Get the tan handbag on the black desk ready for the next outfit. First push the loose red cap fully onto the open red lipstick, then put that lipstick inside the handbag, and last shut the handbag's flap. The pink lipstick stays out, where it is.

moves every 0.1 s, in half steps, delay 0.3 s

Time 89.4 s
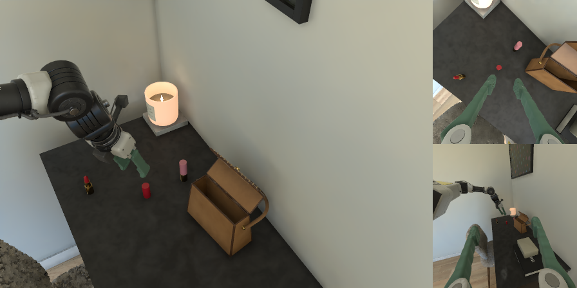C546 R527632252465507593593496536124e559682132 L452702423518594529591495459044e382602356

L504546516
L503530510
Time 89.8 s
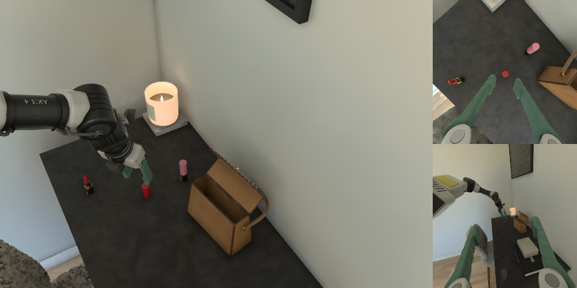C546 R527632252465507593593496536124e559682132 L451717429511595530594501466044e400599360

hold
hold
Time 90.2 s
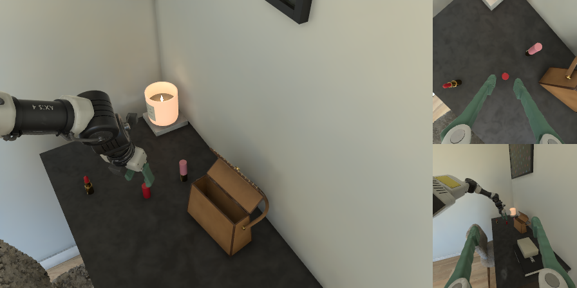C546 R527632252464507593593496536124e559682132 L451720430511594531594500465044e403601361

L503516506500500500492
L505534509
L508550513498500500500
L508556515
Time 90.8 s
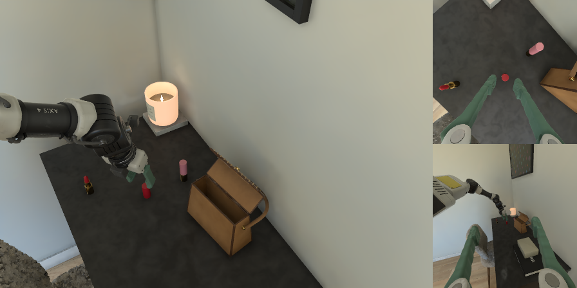C546 R527632252464507593593496536124e559682132 L452723431511594531594500465039e406603362

L502530504
L502518502
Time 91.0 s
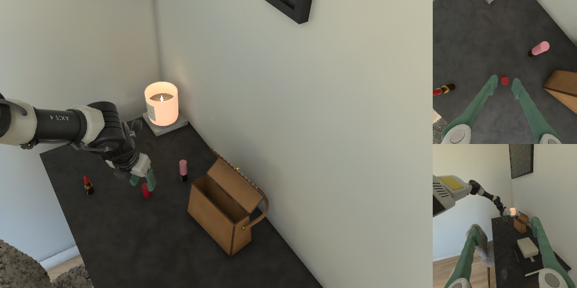C546 R527632252464507593593496536124e559682132 L453730433511595530594500466036e411607362

L500508502
hold
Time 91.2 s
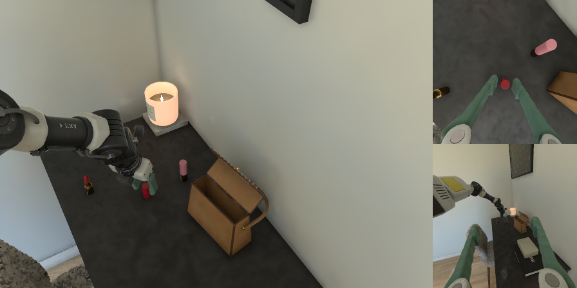C546 R527632252465507593593496536124e559682132 L453735434511595530594500466036e414610362

hold
hold
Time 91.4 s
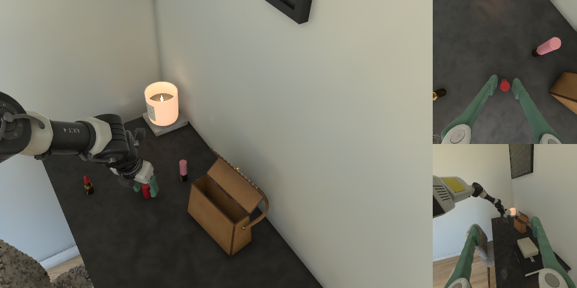C546 R527632252465507593593496536124e559682132 L453737434511595530594500466036e416612362

hold
L500500500500500500464
hold
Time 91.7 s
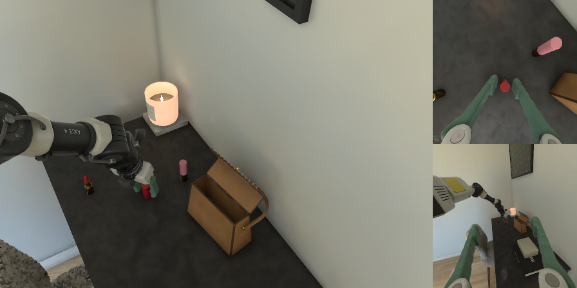C546 R527632252464507593593496536124e559682132 L454737434511595530594500465036e416612362

hold
hold
hold
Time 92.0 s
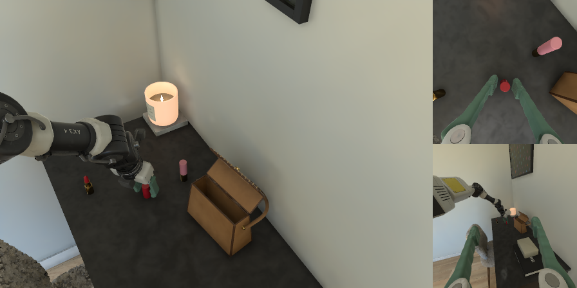C546 R527632252464507593593496536124e559682132 L454737434511595530594500465035e416612362

hold
hold
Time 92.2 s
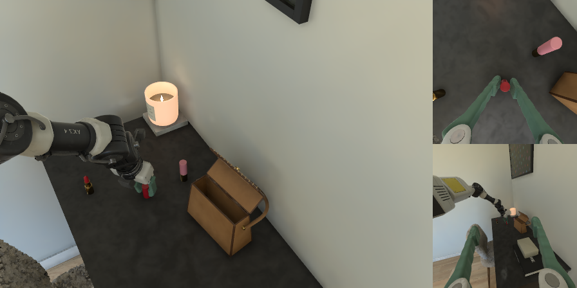C546 R527632252464507593593496536124e559682132 L454737434511595530594500465021e416612363

hold
L498492500
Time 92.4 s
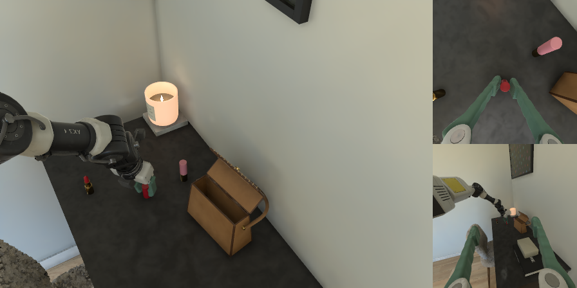C546 R527632252464507593593496536124e559682132 L454737434511595530594500465020e416612363

L494480501
L484460502500502500500
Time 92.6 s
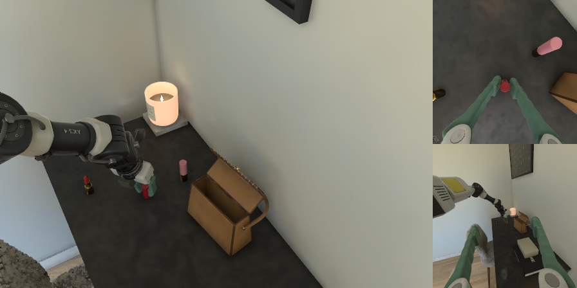C546 R527632252464507593593496536124e559682132 L454737434511595530594500465020e416612363

L470440502500504500500
L454432502500504500500
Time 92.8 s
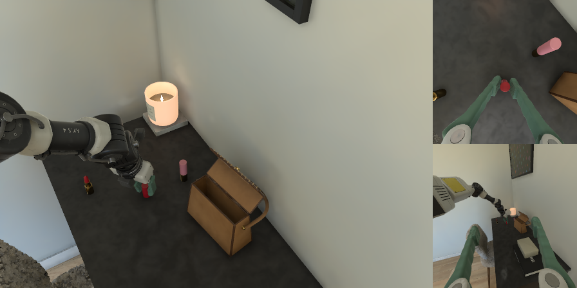C546 R527632252464507593593496536124e559682132 L453736434511595530594500465020e415611362

L436438504500506500500
L422452505498506500500e415486484
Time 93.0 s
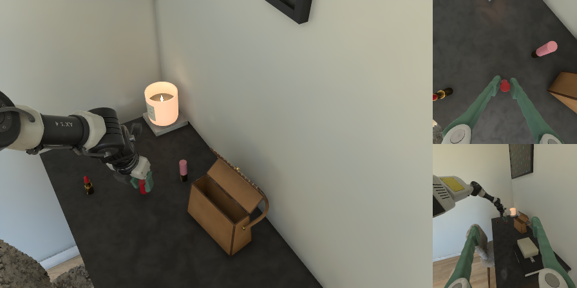C546 R527632252464507593593496536124e559682132 L451731435512595530593500464020e412609362

L414466506498506500500e413504480
L412478507500506502500
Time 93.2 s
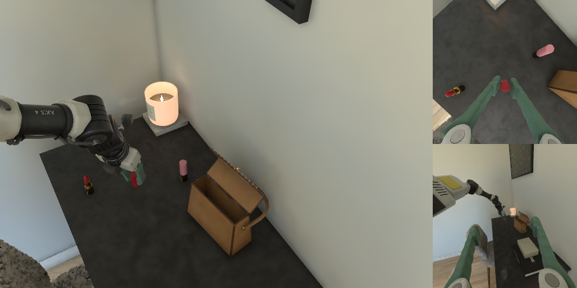C546 R527632252464507593593496536124e559682132 L445723435512594530593500463020e405604361

L416488504500506502500
L428496505500504500500
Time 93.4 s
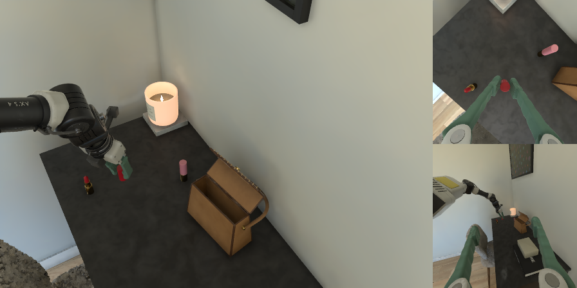C546 R527632252464507593593496536124e559682132 L436718435514595530592499460020e395602360

L440504503500504500500
L454506504
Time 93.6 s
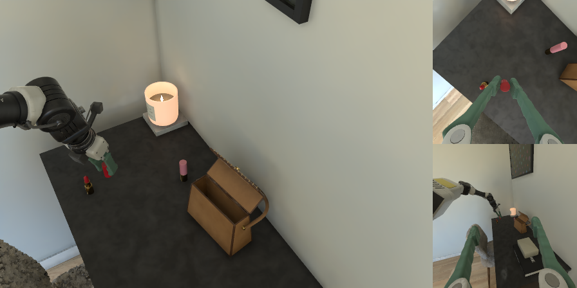C546 R527632252464507593593496536124e559682132 L427716436514595529591500458020e386604357

L468508502
L478506501
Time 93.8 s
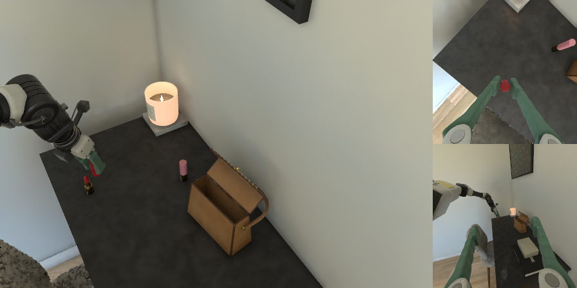C546 R527632252464507593593496536124e559682132 L419716436515595529590499457020e379607355

L486504500
L494502501
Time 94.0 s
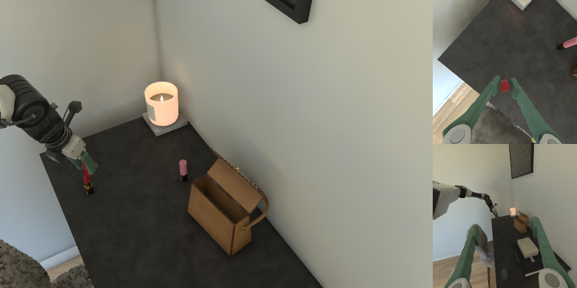C546 R527632252464507593593496536124e559682132 L415717436515595529590499456020e375610353

hold
hold
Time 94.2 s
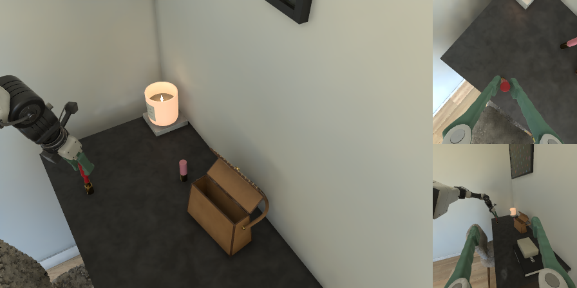C546 R527632252464507593593496536124e559682132 L412718436515595529590499456020e373613352

L500500500
L500500500500502500500
